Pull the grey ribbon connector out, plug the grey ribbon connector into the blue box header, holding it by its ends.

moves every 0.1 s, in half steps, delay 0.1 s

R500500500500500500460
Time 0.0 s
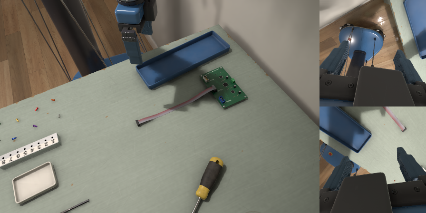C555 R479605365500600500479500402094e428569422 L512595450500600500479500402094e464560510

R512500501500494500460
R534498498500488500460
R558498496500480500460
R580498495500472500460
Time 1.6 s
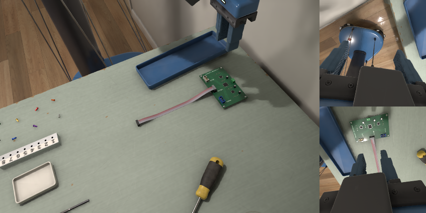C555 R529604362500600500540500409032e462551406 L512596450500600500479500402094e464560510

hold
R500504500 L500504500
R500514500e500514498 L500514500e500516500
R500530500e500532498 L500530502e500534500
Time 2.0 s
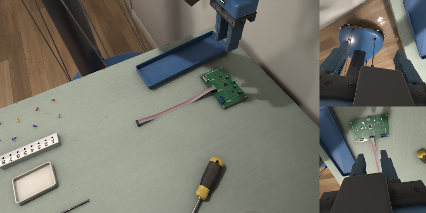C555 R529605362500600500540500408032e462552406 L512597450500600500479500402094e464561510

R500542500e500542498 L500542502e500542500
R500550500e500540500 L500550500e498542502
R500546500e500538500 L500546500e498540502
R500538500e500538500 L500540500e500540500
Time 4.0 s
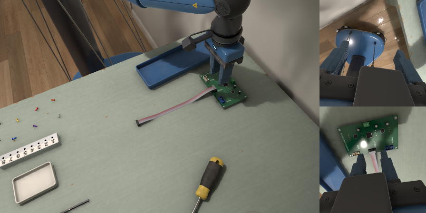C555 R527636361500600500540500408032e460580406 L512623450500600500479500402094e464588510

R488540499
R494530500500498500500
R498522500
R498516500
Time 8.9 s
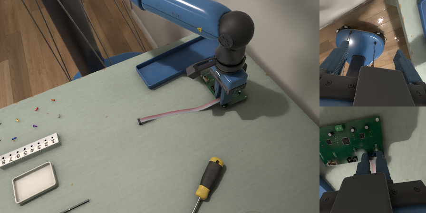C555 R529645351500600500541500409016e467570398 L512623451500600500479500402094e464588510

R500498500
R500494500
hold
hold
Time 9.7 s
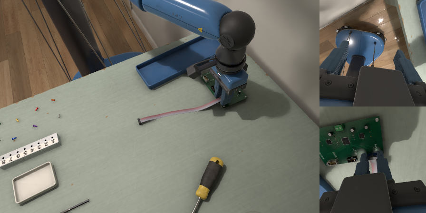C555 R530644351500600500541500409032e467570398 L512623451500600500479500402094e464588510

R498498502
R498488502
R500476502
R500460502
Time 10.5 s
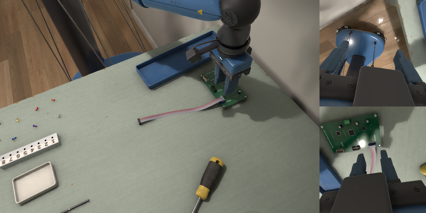C555 R529627351500600500541500409032e466572399 L512623451500600500479500402094e464588510

R500456500
R500478500
hold
hold
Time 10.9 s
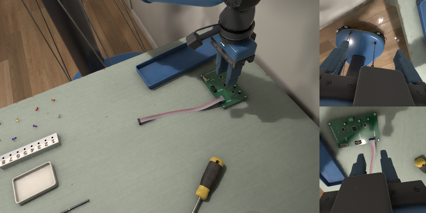C555 R529622351500600500541500409032e466571399 L512623451500600500479500402094e464588510

hold
R500498502
hold
hold
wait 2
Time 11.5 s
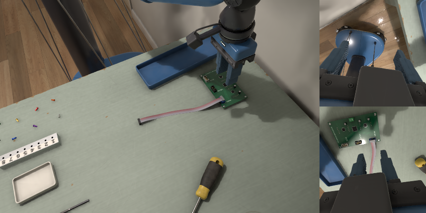C555 R529621351500600500541500409032e466572399 L512623451500600500479500402094e464588510

hold
hold
hold
hold
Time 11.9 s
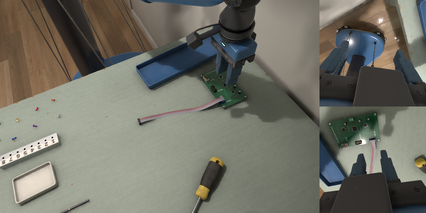C555 R529621351500600500541500409032e466572399 L512623451500600500479500402094e464588510

hold
hold
hold
hold
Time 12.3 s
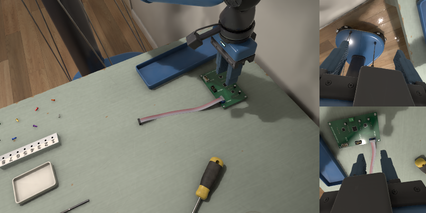C555 R529621351500600500541500409032e466572399 L512623451500600500479500402094e464588510

done
